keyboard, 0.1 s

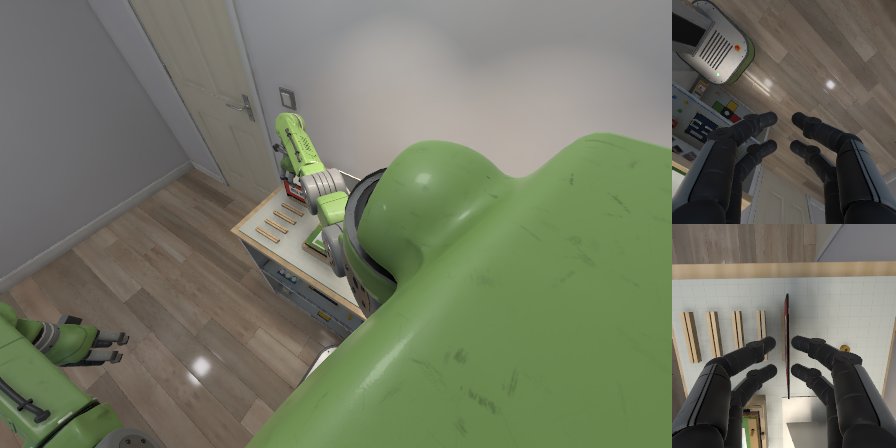R -171 649 687, -11 99 10, 54 -2 84, 16, tips 19 -16 146, 18 16 146, -18 16 146, -18 -16 146. L -530 602 61, 0 100 0, -99 0 -12, 15, tips 19 16 146, 18 -15 146, -18 -16 147, -18 16 147. Base. Head -54 54. Camera 810, 0 81 58, 100 0 0

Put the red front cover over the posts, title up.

R> f1 w1
